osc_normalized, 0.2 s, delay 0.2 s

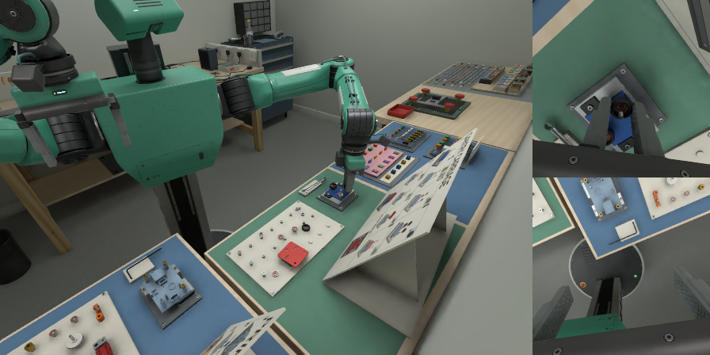R 363 -177 341, 0 0 -100, 0 -100 0, 110. L 447 426 49, 0 0 -100, 82 -57 1, 23. Camera 891 -115 556, -71 40 -58, 52 85 -5

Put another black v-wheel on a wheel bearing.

[0.000, 0.000, 0.000, 0.000, 0.000, 0.000, -1.00, 0.000, 0.000, 0.000, 0.000, 0.000, 0.000, 1.00]
